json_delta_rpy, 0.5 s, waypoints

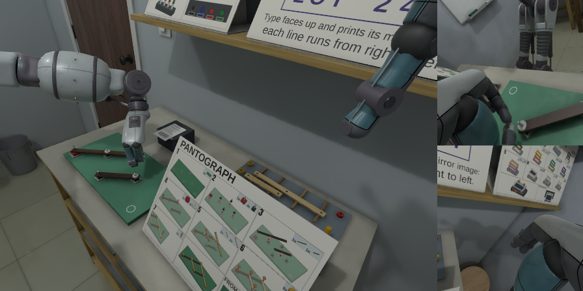R 590 -99 522, 0 -1 -100, 87 -50 0, 119, tips 21 -14 152, 30 130 154, 6 130 155. L 477 518 86, 0 -1 -100, 39 92 -1, 4, tips 24 -39 134, 27 -73 136, 9 -55 81. Base. Camera 334 -136 609, 48 66 -58, 83 -56 6

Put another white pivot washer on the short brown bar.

{"right": {"position": {"x": 0.1, "y": -0.1, "z": 0.0}, "rotation": {"roll": -0.1, "pitch": 0.0, "yaw": 0.0}, "thumb": {"thumb_x": -0.1, "thumb_y": 0.0, "thumb_z": 0.0}}, "left": {"position": {"x": -102.7, "y": 53.5, "z": -18.2}, "rotation": {"roll": 0.4, "pitch": 0.5, "yaw": 0.1}, "grip": 0.00, "thumb": {"thumb_x": 0.9, "thumb_y": -4.1, "thumb_z": -1.5}, "index": {"index_x": 1.1, "index_y": 3.5, "index_z": -1.7}, "middle": {"middle_x": 0.0, "middle_y": -0.1, "middle_z": 0.0}}, "base": {"forward": 0.0, "left": -0.1, "turn_left": 0.0}}
